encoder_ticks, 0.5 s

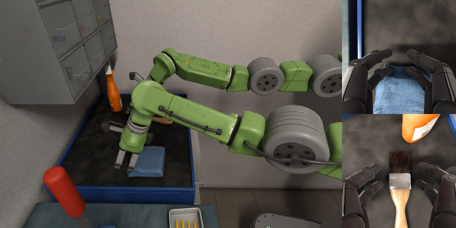R joints -4 59 15 28 153 81 -106, 845 -163 53, 56 -3 -83, -5 -100 1, 64, tips 18 -40 147, 18 39 146, -18 40 147, -18 -40 146. L joints -13 64 12 22 142 94 -93, 791 79 30, 36 8 -93, 22 -98 0, 24, tips 18 20 147, 18 -20 147, -18 -20 146, -18 20 147. Torso joints 636. Camera 561 414 502, 18 -77 -61, -98 -22 -1
2003,2721,2223,2362,3785,2967,841,64,18,-40,147,18,39,146,-18,40,147,-18,-40,146,1904,2782,2185,2300,3668,3119,992,24,18,20,147,18,-20,147,-18,-20,146,-18,20,147,636

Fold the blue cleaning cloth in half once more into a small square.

2003,2721,2223,2362,3785,2967,841,64,18,-40,147,18,40,146,-18,40,147,-18,-40,146,1909,2760,2206,2310,3666,3130,980,35,18,26,147,18,-26,147,-18,-33,147,-18,32,146,636
